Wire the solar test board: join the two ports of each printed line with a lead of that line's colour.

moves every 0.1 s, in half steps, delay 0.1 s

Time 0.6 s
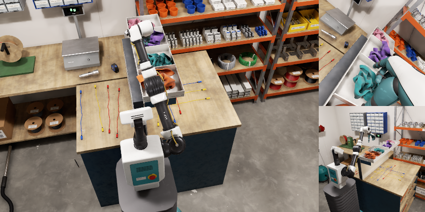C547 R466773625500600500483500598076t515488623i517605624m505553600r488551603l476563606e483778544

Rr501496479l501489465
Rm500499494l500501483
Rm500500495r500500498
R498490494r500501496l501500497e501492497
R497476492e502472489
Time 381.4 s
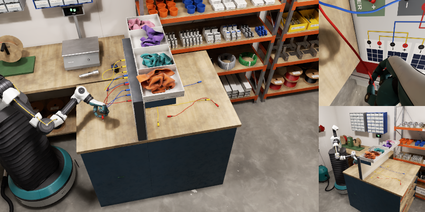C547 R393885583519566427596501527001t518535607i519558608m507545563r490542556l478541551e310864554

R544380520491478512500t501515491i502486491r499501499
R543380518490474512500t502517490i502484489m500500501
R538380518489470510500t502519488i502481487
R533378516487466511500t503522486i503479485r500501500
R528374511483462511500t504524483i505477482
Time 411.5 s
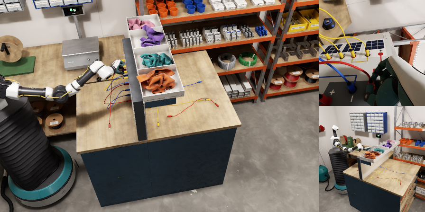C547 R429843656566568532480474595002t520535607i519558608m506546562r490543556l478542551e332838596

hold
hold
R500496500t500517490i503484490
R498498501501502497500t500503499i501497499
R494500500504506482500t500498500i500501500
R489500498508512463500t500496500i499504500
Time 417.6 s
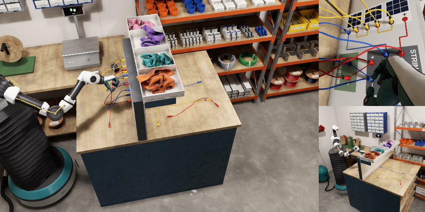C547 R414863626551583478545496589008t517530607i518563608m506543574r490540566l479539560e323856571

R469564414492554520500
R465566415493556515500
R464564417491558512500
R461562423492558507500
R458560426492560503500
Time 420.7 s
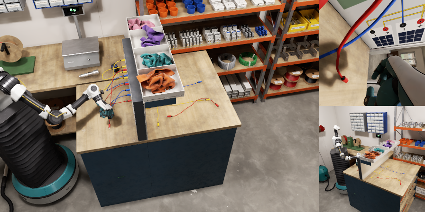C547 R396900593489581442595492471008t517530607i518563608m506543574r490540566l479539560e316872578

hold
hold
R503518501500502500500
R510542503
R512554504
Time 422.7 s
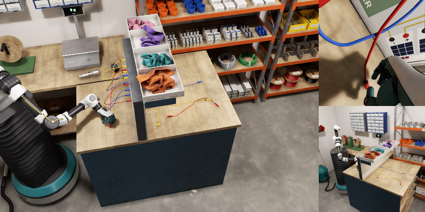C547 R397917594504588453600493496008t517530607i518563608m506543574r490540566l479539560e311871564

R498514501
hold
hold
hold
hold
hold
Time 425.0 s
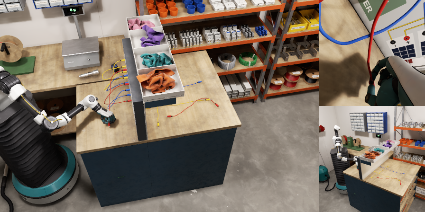C547 R398917595506590456600493500001t517534606i521557608m506543569r490540562l479539556e313867559

R503382554504470516500t503512494i499487491m500500497r500501497l500501498
R504386569504466516500
R505392579505466513500t504512494m500500497l500501498
R506398587506464511500m500501498r499501498l500501499
R508404591505464509500
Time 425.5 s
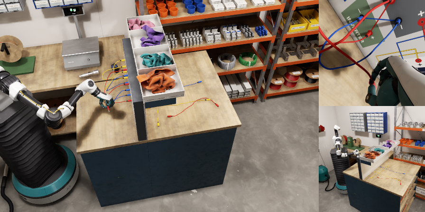C547 R399888607506591460597504525001t516535606i520557608m506543565r490541558l479540552e326846555

R509408595506462506500
R508412599506460504500m500501499r500502499l500501499
R508414599506460500500
R508416604507460495500
R508420604506458494500
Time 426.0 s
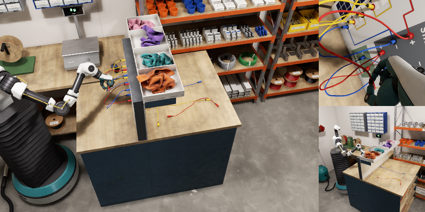C547 R402862635514594469580508559002t518534606i519557608m506545563r490543556l478542551e331857586

R506424604507456491500
R509426605508454487500
R508432604508452482500
R509438605511450477500
R509446601513448472500
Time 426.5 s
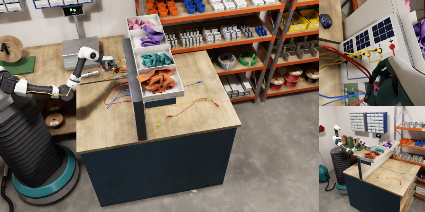C547 R405844663532594485551497586002t518534606i519557608m506545563r490543556l478542551e331851615

R510460586514450467500
R513476572513452465500
R521494552514454461500
R526506535514458461500
R530510517511466466500
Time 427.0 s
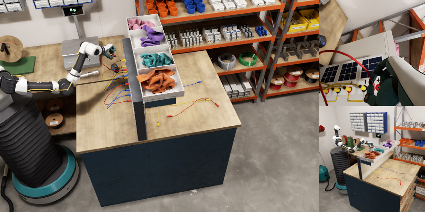C547 R410835686558580514505479598002t518534606i519557608m506545563r490543556l478542551e331848621

R527506505510478475500
R515500499506490487500
R502498499502496495500
hold
hold
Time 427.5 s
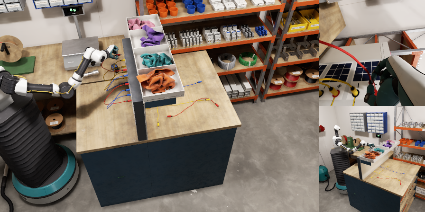C547 R417836689567567530483474595002t518534606i519557608m506545563r490543556l478542551e332849616

hold
hold
R495498498
hold
R495496498
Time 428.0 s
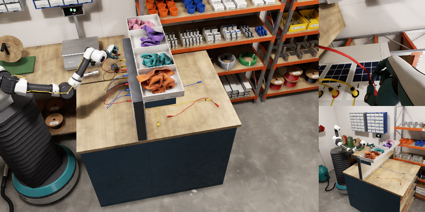C547 R417836689567567531483474595002t518534606i519557608m506545563r490543556l478542551e332849615

hold
hold
hold
R503496501
R507496502500498500500
R510496503
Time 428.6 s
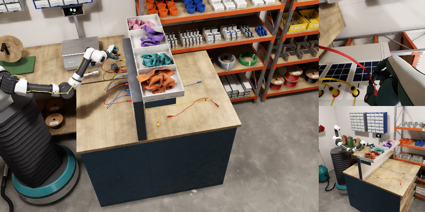C547 R417837689567567531483474595002t518534606i519557608m506545563r490543556l478542551e332849615

R511498500501498502500
R506496500500498500500
R504496499
R504496501
R507496502
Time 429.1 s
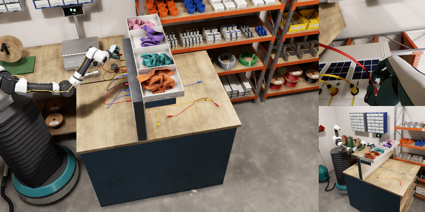C547 R420837690567567532482474595002t518534606i519557608m506545563r490543556l478542551e333846617

hold
hold
R497496499
hold
hold
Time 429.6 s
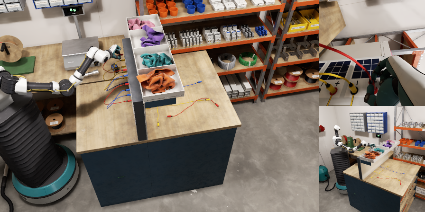C547 R421837690567567532481474595002t518534606i520557608m506545563r490543556l478542551e334845618

R498496501
R500496500
R501496502
R503496501
R504496501
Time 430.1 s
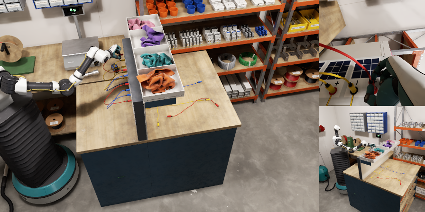C547 R422837690567567532481474595002t519534606i520557608m506545563r490543556l478542551e334844618

R504496501
hold
hold
R501496497500498500500
hold
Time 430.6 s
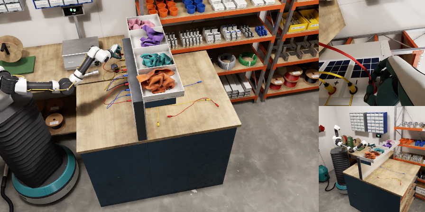C547 R422837691567567532481474595002t519534606i520557608m506545563r490543556l478542551e334843619

R504496499501498502500
R504496501
hold
hold
hold
hold
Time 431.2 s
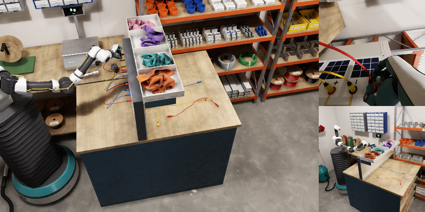C547 R423837691565568533480473594002t520534606i520557608m506545563r490543556l478542551e334842620

hold
Rt500510495i501491495
R497496499499502496500t500503499i500497499
R491498499503506480500t500499500i500501500
R487500498507512461500t500496500i500503500
R482502496508516452500t500494500i500507500m500500501
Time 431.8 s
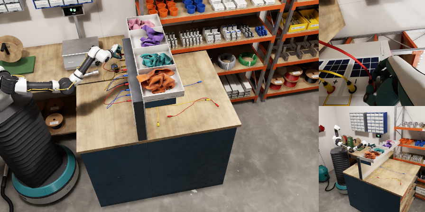C547 R423836691567567532481474595003t520534606i519557608m506545563r490543556l478542551e333844618

R478500499509518450500t499495500i499507500m500499505r500499502l500499501
R478500499511516447500t498499500i498505500m500498507r500498506l501498505
R480500499509514450500i498501500m500498508r500498504l500498504
R487500498505510468500m500500506r500499506l501498504
Rm500500504r500499505l501499505
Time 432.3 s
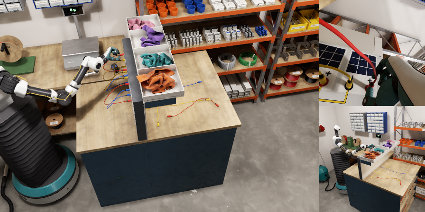C547 R420836690594526524483474595010t518529606i518565608m506543570r490541560l478540554e324863612

Rr500499505l501500504
Rr500500502
Rt500505500i501495500m500500501r500500501
Rl500500501
R496494499i501495500
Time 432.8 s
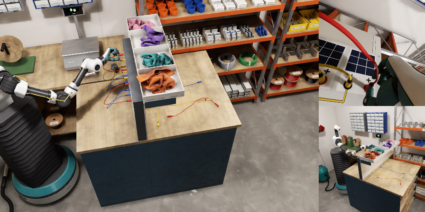C547 R420836690595520522483474595008t518530606i518564608m506543574r490540566l479539559e322865612

Ri500495500
Rt499501500i500495500
Rt499502500i500495500
Rt500503500i501495500
Rt500503500i501495500
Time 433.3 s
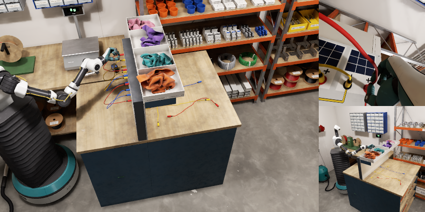C547 R420836690595520522483474595000t517535607i519556608m506543574r490540566l479539560e322865612

Rt500501499i500498499
Rt501507496i501493495m500501498r500500498l500500498
Rt501512493i502488492m500500497r500500497l501500497
Rt502513492i503487491m500500497
Rt501511494i502488493m500500497r500500497l501501497
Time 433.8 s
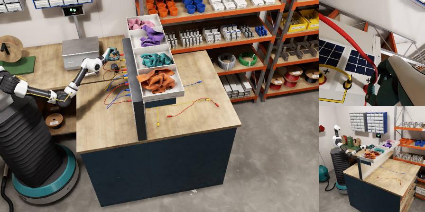C547 R420836690595520523483474595000t518536607i519554609m506543572r490540564l479539558e322865612

Rm500500497r500500497
Rm500500497l500500498
Rt501512494m500500497r500500497l500500498
hold
Rt501512493i501488492m500500497r500501497l500501498
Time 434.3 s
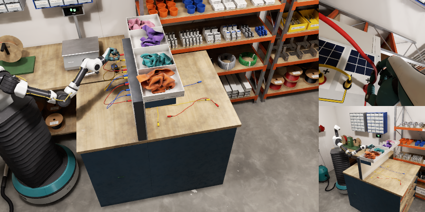C547 R420836690595520523483474595000t518536607i520554609m506544567r490540560l479540554e322865612

hold
Rt501513493m500500497r500501498l500501498
R502496499i502487491m500501498
R508496499t502512493i503488492r499501499
R515498499t502514492i503487491m500501499l500501499
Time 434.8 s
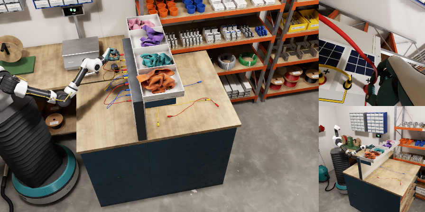C547 R420836690595520523483474595000t517535607i519554609m507544564r490541557l478541552e323865612

R521500499r500501499
R523502500r500502499
R528504501
R534504500
R537508502
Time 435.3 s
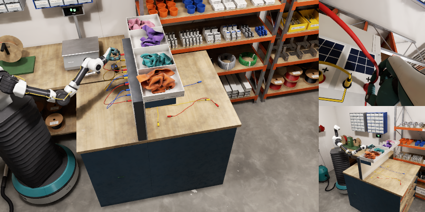C547 R422836690595520523483473595000t518535605i519555607m507545563r490543556l478542551e324863613

R540510500
R540510500
R540508500
hold
hold
R519502499t500507499i501492498
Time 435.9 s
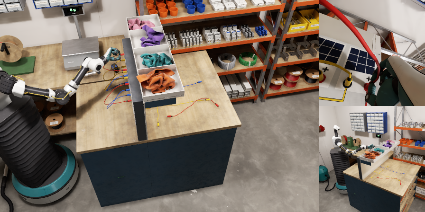C547 R422836690595520523483473595000t518536603i519556606m507545563r490543556l478542551e324862614

R499498498t500500501i500499500
R497496499t500497501i500502500
R497494499t500495501i500504500
R492488495498502505500
R481482490495504510500t500498500
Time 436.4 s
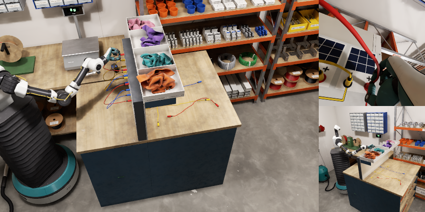C547 R422836690595521523483474595002t518534604i519557605m507545563r490543556l478542551e324864612

R459488470493508522500t500501499
R440506447488516532500t500501500i499502501m500499505r500500503l500499501
R430530432489520534500t500499501i499503501m500499506r500498506l501498505
R431552427492520531500t500498502i499503501m500500506r500499504l500498504
R432568425492520526500m500500506r500498505l501499506
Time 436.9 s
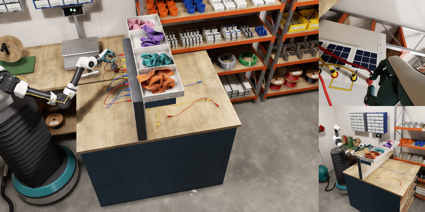C547 R412838679591541511498479598005t518532604i518562607m507544567r490543559l478541552e323866606

R436572423494522524500i500501500m500500505r500499504
R437574427497522520500m500500504r500498503l501499504
R439574426497522516500r500500502l500500502
R441576426497522514500r500500502l500500501
R443576425497522514500
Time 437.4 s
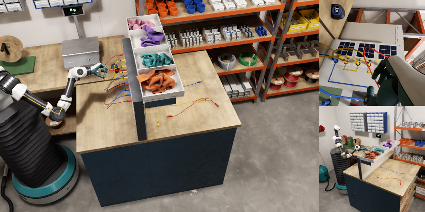C547 R397856661582557494518484597008t518531606i518564607m507544573r490540564l479539559e317872581

R445578426498522513500
R449582425500524511500
R456582425502528510500
R460584425505532507500
R471586425508538504500
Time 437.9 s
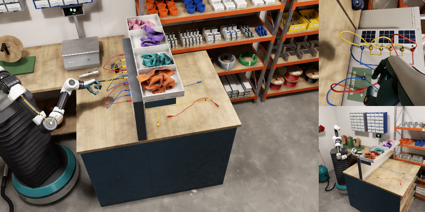C547 R382880638571566476542488590008t518531606i518564607m507544574r490541566l479539559e310868556

R480582433510540503500
R490556455511536500500
R496526478509528497500
R501506496
R501500502500506500500
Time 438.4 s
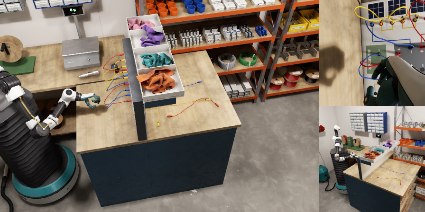C547 R377897623561570461567481572008t518531606i518564607m507544574r490541566l479539559e297875553

hold
R499498503500500500500
hold
hold
hold
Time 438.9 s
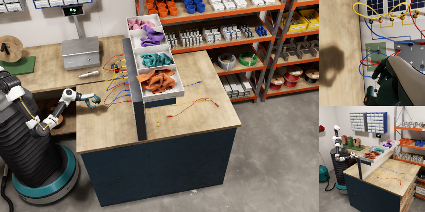C547 R377897623560570460569481570008t518531606i518564607m507544574r490541566l479539559e296877554

hold
hold
R501498504
hold
R499498504
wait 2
R499496503
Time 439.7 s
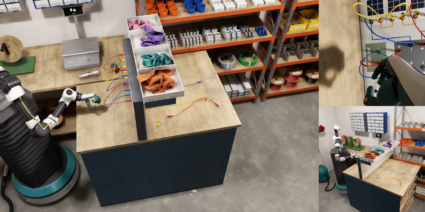C547 R378897623560570460569481570008t518531606i518564607m507544574r490541566l479539559e296877555

B499498500
B497496500
B494493501
B492491501
B491489501
B489487501
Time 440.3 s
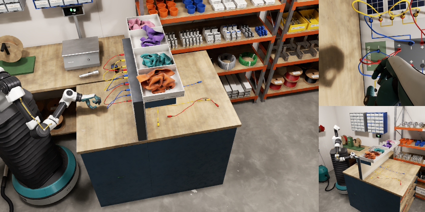C547 R379897620560570460569481570008t518531606i518564607m507544574r490541566l479539559e297877552

B487485502
B485483502
B484481502
B482478502
B481476502
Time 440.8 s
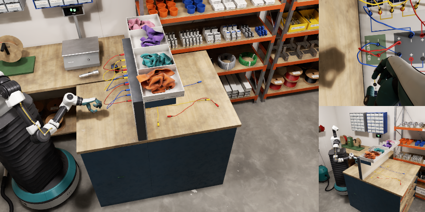C547 R381897611560570461568481570008t518531606i518564607m507544574r490541566l479539559e300877542

B479475502
B477473502
B476472503
B475470503
B474469503
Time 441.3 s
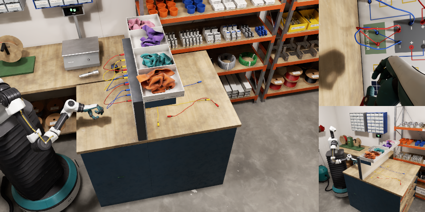C547 R386897595560570461568481571008t518531606i518564607m507544574r490541566l479539559e306877526

B473468503
B472467503
B471465503
B471465503
B470464503
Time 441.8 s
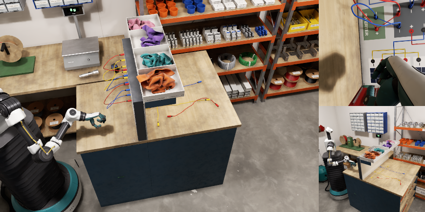C547 R393897576561570462567481572008t518531606i518564607m507544574r490541566l479539559e313877505

B470464503
B469463503
B469462504
B469463504
B469463503
